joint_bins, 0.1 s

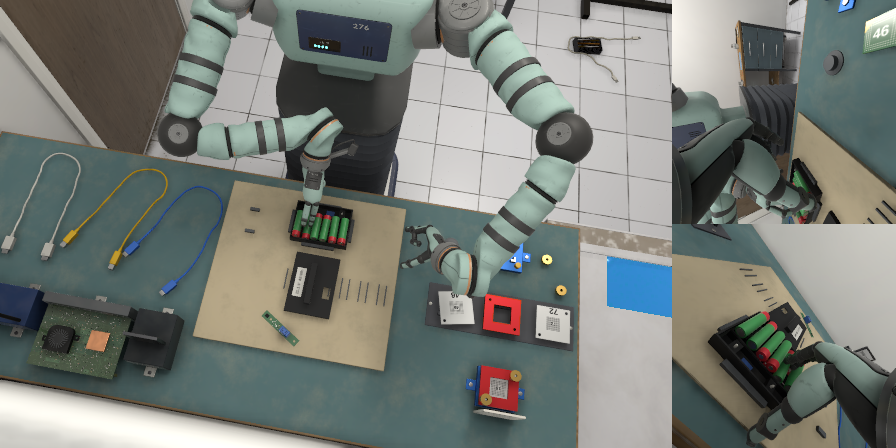R joints 69 27 -87 124 75 -132 155, 349 -21 40, 1 -9 -100, 100 -1 1, 81, tips 13 -11 103, 18 88 105, 2 91 105. L joints 90 61 -109 81 -54 94 -33, 437 205 99, 5 -67 -74, 100 -1 7, 50, tips 12 3 105, 12 -82 105, 6 -37 62. Torso joints 265. Base. Camera 842 96 1200, -36 -4 -93, -17 99 2

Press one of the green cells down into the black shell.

126 127 126 125 122 132 125 255 128 128 128 128 128 128 128 128 128 128 128 128 127 128 129 128 159 128 128 128 128 128 128 128 128 128 128 128 128 128
